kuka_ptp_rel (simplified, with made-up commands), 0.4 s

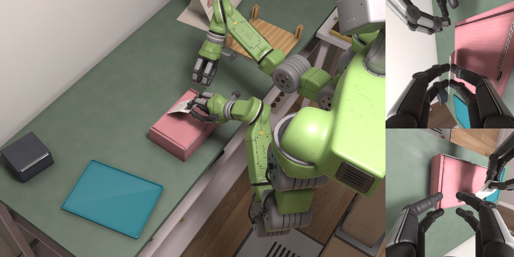R joints 10 10 56 43 149 153 19, 556 -155 136, -6 52 -85, -13 84 52, 24, tips 18 -20 147, 18 20 147, -18 20 146, -18 -20 146. L joints -47 -7 13 116 -13 -90 64, 507 -36 154, 86 -2 -51, -51 5 -86, 0, tips 18 6 146, 18 -5 146, -18 -7 146, -18 5 146. Torso joints 701. Base. Camera -34 810 1365, 33 -51 -80, -82 -57 3

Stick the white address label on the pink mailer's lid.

R: PTP_REL {A1 0.00, A2 -0.10, A3 0.10, A4 0.05, A5 -0.04, A6 0.06, A7 -0.03}
R: GRIP(24.7)
L: PTP_REL {A1 -2.85, A2 1.40, A3 -1.03, A4 -2.37, A5 -4.79, A6 1.97, A7 4.75}
